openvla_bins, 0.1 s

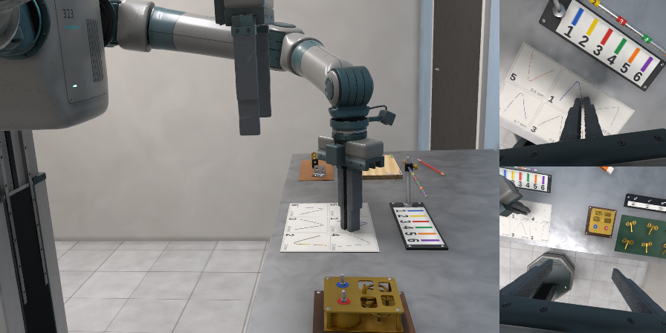R 9 -67 722, 5 97 24, -13 25 -96, 128. L 191 108 1025, 5 97 24, 54 17 -82, 7. Camera 376, -6 -97 -24

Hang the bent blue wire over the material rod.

128 128 128 128 128 128 255 128 128 128 128 128 128 9
